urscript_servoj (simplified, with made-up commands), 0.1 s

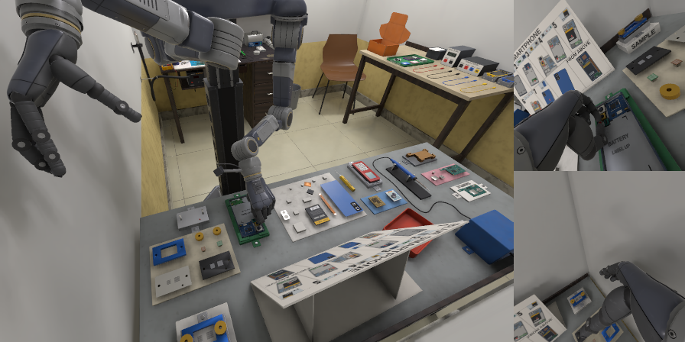R joints -20 102 62 78 -66 -90 13, 613 -332 471, 38 43 -82, 58 -80 -15, 96, tips 15 -12 123, 21 106 124, 4 106 125, -13 107 122, -28 104 102. L joints -31 21 -16 74 -33 -64 59, 513 -57 18, 18 -1 -98, -98 -7 -18, 0, tips 18 -35 106, 19 -55 108, 6 -45 64, -10 -42 58, -21 -41 52. Torso joints 631. Base. Camera 933 -218 654, -69 25 -68, 34 94 1
right: servoj([-0.3463, 1.7873, 1.0903, 1.3569, -1.1510, -1.5659, 0.2304])
right: rq_move(0)
right: set_thumb([0.015, -0.012, 0.123])
right: set_index([0.021, 0.106, 0.124])
right: set_middle([0.004, 0.106, 0.125])
right: set_ring([-0.013, 0.107, 0.122])
right: set_little([-0.028, 0.104, 0.102])
left: servoj([-0.5454, 0.3585, -0.2766, 1.2893, -0.5712, -1.1207, 1.0233])
left: rq_move(255)
left: set_thumb([0.018, -0.035, 0.106])
left: set_index([0.019, -0.055, 0.108])
left: set_middle([0.006, -0.045, 0.064])
left: set_ring([-0.010, -0.042, 0.058])
left: set_little([-0.021, -0.041, 0.052])
set_torso([0.631])
set_base([0.000, 0.000, 0.0000])

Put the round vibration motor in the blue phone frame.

left: servoj([-0.5440, 0.3569, -0.2769, 1.2845, -0.5737, -1.1137, 1.0268])
left: set_thumb([0.018, -0.038, 0.105])
left: set_index([0.019, -0.053, 0.106])
left: set_middle([0.006, -0.044, 0.066])
left: set_ring([-0.010, -0.042, 0.059])
left: set_little([-0.021, -0.041, 0.053])
set_base([0.000, 0.000, -0.0001])
